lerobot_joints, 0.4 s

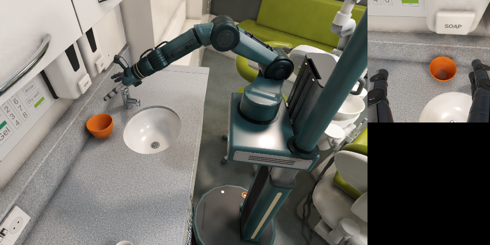R joints 110 -121 51 69 -64 3 157, 613 -21 330, 84 12 -53, 14 -99 0, 106, tips 0 -63 122, 10 63 123, -10 63 123. Torso joints 877. Camera 224 627 834, 12 -70 -70, -99 -16 0
{"j1.pos": 109.6, "j2.pos": -121.2, "j3.pos": 51.1, "j4.pos": 69.4, "j5.pos": -64.4, "j6.pos": 3.3, "j7.pos": 156.5, "grip.pos": 100, "thumb_x.pos": 0.0, "thumb_y.pos": -63.4, "thumb_z.pos": 122.4, "index_x.pos": 9.7, "index_y.pos": 62.9, "index_z.pos": 123.1, "middle_x.pos": -9.7, "middle_y.pos": 62.6, "middle_z.pos": 123.2, "t1.pos": 877.2}

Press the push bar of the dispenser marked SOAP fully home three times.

{"done": true}
